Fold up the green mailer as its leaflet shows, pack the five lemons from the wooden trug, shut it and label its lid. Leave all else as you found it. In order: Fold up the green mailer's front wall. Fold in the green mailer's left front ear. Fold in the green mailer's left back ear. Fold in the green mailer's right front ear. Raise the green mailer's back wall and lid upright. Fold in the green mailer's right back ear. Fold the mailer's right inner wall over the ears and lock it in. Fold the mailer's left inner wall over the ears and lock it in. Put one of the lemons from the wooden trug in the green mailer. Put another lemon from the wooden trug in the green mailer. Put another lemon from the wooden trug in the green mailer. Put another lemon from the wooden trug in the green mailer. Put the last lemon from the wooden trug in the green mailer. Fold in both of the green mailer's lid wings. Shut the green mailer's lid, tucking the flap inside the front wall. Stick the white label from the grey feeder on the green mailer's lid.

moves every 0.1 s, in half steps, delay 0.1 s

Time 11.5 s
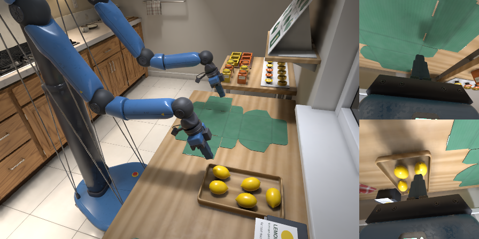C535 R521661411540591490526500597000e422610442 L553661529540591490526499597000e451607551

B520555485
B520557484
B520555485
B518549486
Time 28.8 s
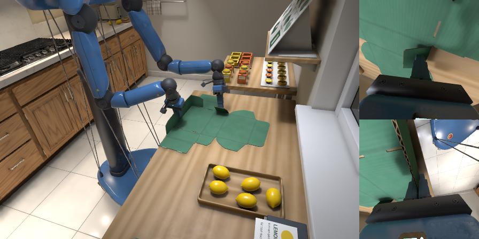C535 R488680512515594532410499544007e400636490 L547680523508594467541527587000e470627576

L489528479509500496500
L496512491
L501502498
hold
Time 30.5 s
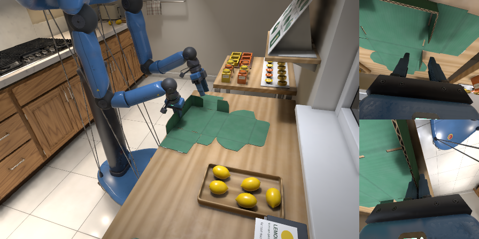C535 R488680512514594532410499544007e401636490 L522662540537591479545502589050e434636592

L504564507502500494500
L535592486
L542592480
L533574484500500500460
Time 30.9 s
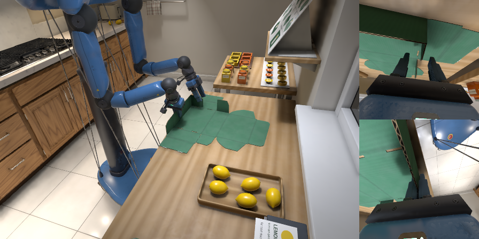C535 R488680512514594532410499544007e401636490 L525678540540589480545500589050e434636592

L519544491501500498460
L507516496501500498460
L502504499500500500460
L502504501498500499470
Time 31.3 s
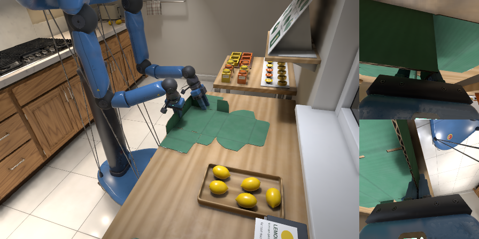C535 R488680512514594532410499544007e401636490 L528685539541589480546499589023e436636591

hold
L500504500500500500500
hold
hold
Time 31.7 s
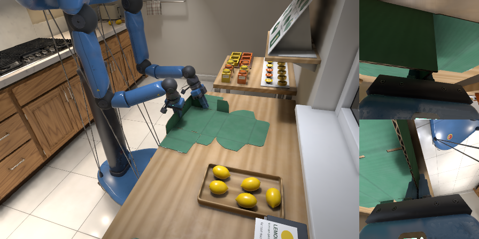C535 R488680512514594532410498544007e401636490 L528685538540589480546500589006e436636591

L500504500
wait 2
R500502500500498500519 L500506500
R499494498 L500510500
R492450483 L500512500
R486406467500504500507 L500514500
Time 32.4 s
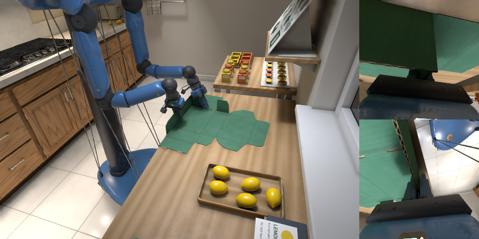C535 R487678512513594532410498544020e401636490 L528685538540589480545500589006e436636591

R482410460503530505500
R479436461504558509485
R477460463506572510500
R474478464506576510481
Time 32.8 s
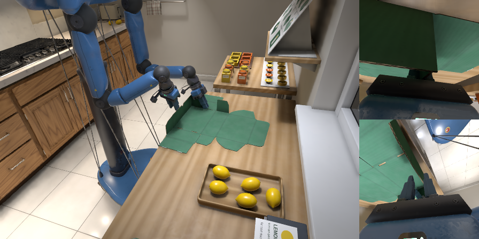C535 R482660502520594528432493573011e397636490 L528685538540589480546500589006e436636591

R472490466505578512500
R472494466505578512495
R470500465506578510500
R468506465506578510500
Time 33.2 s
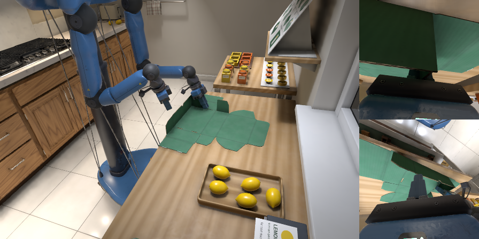C535 R475658495527595518487485598000e387635491 L528685538540589480546500589006e436636591

R468516465506576510500
R471532468506572510500
R481562478504554507500
R495582488501532504500
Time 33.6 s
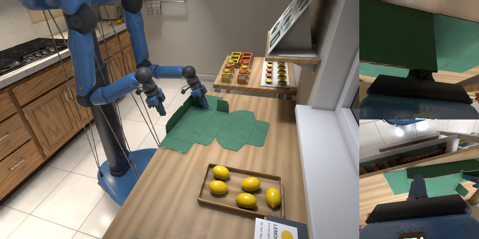C535 R468666488527596507538482591000e377633492 L528685538540589480546500589006e436636591

R513564489499514502500
R528530487500504500500
R544510481
R555502479499500498500
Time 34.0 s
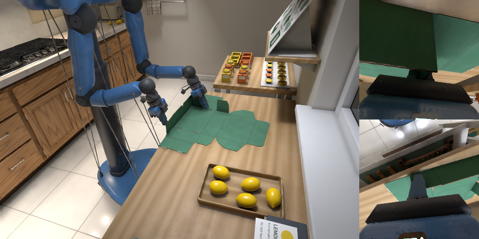C535 R474675485527596506545482588000e381634493 L528685538540589480546500589006e436636591

R558500491494500498500
R559500505492500500500
R555500519488500499500
R551498528486502496500
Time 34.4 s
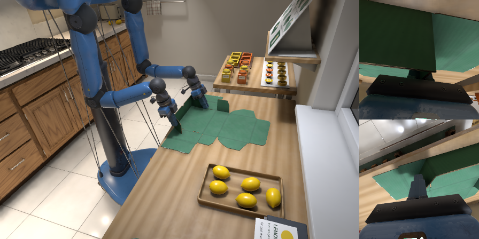C535 R486676485527596500545488589000e392636490 L528685538540589480545499589006e436636591

R544498538485502496500
R534500544484500498500
R522502551486500498500
R507500553486500496500
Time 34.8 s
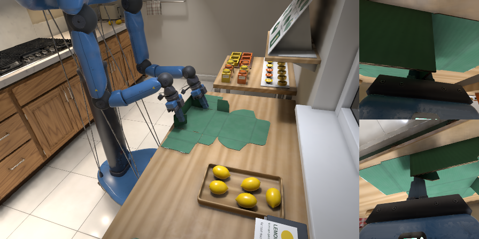C535 R493675495529595488545497589000e399636489 L528685538540589480545499589006e436636591

R487500550
R472502542
R479502524
hold
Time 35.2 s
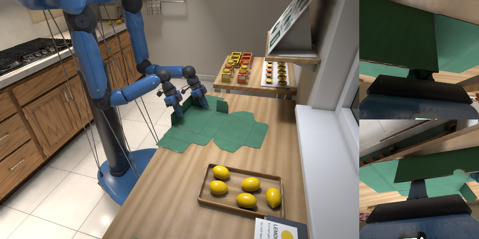C535 R490675504531594485545500589000e397636489 L528685538540589479546500589006e436636591

hold
R507452496
R517404490502500501510
R527402476507502498508
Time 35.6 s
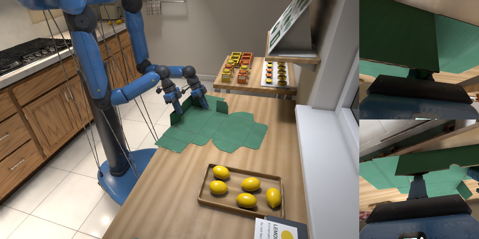C535 R491665503531594485545499589000e401636490 L528685538540589479546501589006e436636591

R535426460514504495516
R548454436521506491500
R559478416525508490518 L501512502501498498500
R566496406530508489500 L501508502496498501500
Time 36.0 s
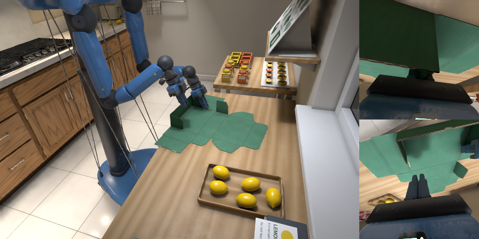C535 R501653490536593498548483586006e409636490 L528685538540589479546501589006e436636591

R569508404533510486536 L501504502491498504500
R568516406535512484500 L503504503486500507500
R566520406535510484517 L501504502483500510500
R566522406536510483500 L501506502481500509500
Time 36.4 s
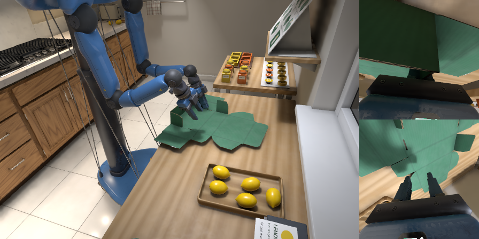C535 R516656468546586520551456574050e419634483 L528685539536589471545511589006e436636591

R566526406535512484500 L499506502483500510500
R564534405535510486500 L500506500490500508500
R563540411531508485500
R557544432523508490500
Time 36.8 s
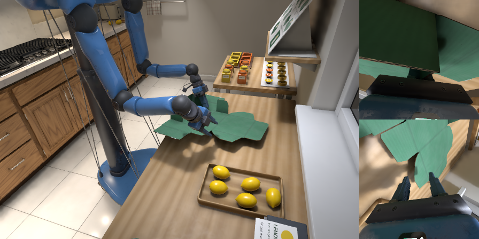C535 R530663448557573538549433555050e430629470 L528685539532587464544520587006e436636591

R551548462517508492500
R550544505512504495500
R549538542507502498500
R541528556502502499500
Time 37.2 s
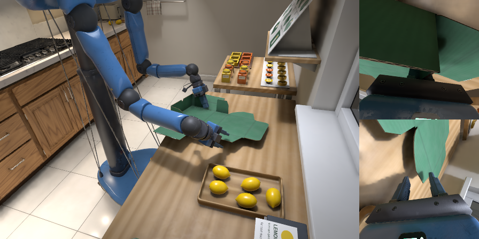C535 R541672446562566543548425546050e438624465 L528685539532588464544519587006e436636591

R529522553
R516512533
R505506512
R501502502
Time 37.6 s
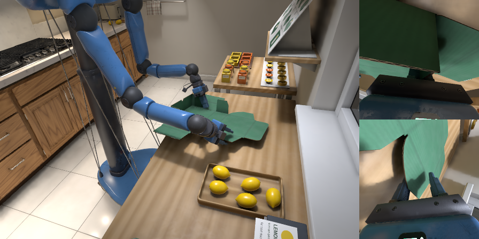C535 R545675454562566543548425546050e440624468 L528685539532587464544520587006e436636591

hold
R502500501501500498500
R499498502501496490500 L500508500504500499500
R498496501499492481497 L500508500509500496500
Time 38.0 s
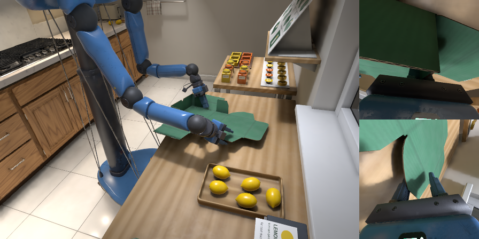C535 R545675454564563544545423546050e439625468 L528685539533588465544518588006e436636591

R498494501498490477500 L498506499512500495500
R499492502500488477500 L498506499512500495500
R496494501500488477500 L500506500512500495500
R494498500498490475500 L500506500512500493500
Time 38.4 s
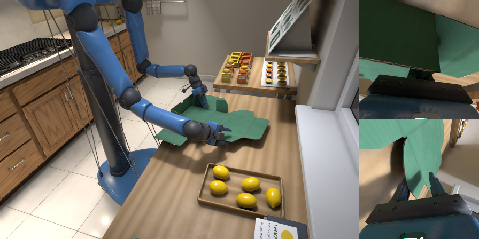C535 R544674454570552549526417550047e437626467 L528685539537589473545509589006e436636591

R491502502498490477500 L498506499512500493500
R490500499499490479500 L498508499512500493530
R494500500499492487500
hold
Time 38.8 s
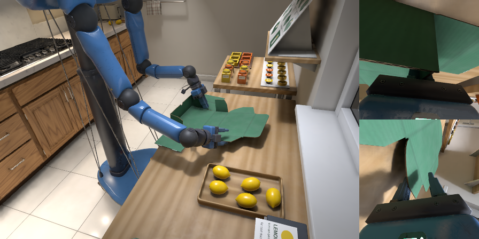C535 R542674454574541553510415552047e436626466 L528685538540589479546501589006e436636591

R500500500500500500497
hold
hold
hold
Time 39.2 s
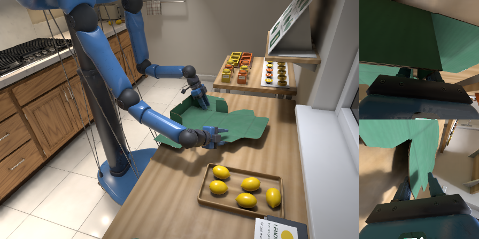C535 R542674454574541553510415552045e436626466 L529685539541589479545500589035e436636591

R502500501
R499496502499498498500 L497510495
R490478508487490486500 L494512492500506500500
R480460513478484475500 L490516489500510500500
R477452517475480471500 L490518491
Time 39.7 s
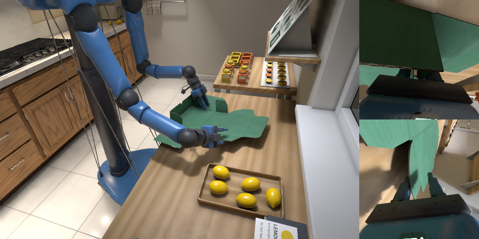C535 R540671455574540554501419558045e432628468 L528685538541589478548500588034e436636591

R477452517475478469495
R478460519484478465500 L493518496501502502500
R476466521495476464490
R473470524499472465500
